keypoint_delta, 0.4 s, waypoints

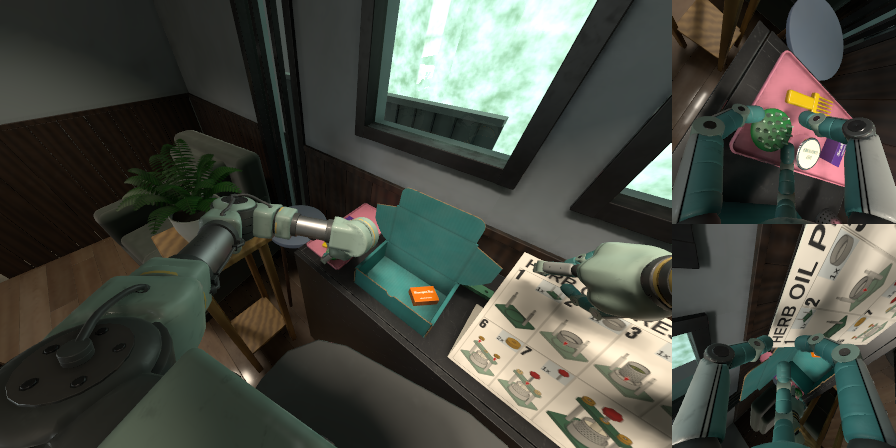R 379 316 218, 21 77 61, -69 55 -46, 30, tips 0 -23 147, 20 11 146, -20 11 146. L -9 557 492, -24 79 56, -31 -61 73, 46, tips 0 27 144, 31 -15 146, -29 -11 145. Base. Head 27 42. Camera 607, 0 68 74, 100 0 0

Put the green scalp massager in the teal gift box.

R500500500503497501497502497t500500500i500501500m500500500 L545424474548509501520489521t500497500i487505497m510501498 B499500500
